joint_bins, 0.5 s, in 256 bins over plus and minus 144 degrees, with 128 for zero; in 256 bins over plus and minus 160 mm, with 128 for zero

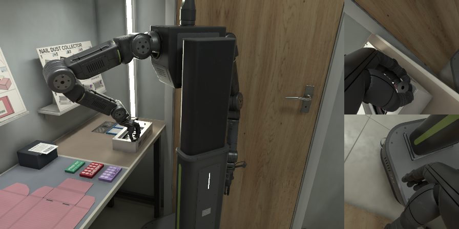R joints 2 22 -118 37 -31 -17 26, 0 -291 511, 28 -49 -82, -41 71 -57, 81, tips 13 -10 103, 18 89 104, 3 90 105, -11 90 102, -24 88 86. L joints -3 78 -70 132 -2 -23 31, 183 200 835, -1 2 -100, -49 87 2, 12, tips 12 -27 104, 20 -51 105, 5 -53 105, -8 -33 50, -18 -33 45. Torso joints 830. Base. Camera -882 587 1400, 81 -46 -36, -48 -88 2

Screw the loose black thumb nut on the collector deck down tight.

128 128 128 128 128 128 128 255 128 128 128 128 128 128 128 128 128 128 128 128 128 128 128 159 123 105 123 187 115 52 1 128 127 127 128 129 128 128 129 127 128 127 126 128 128 127 128 128 128 128
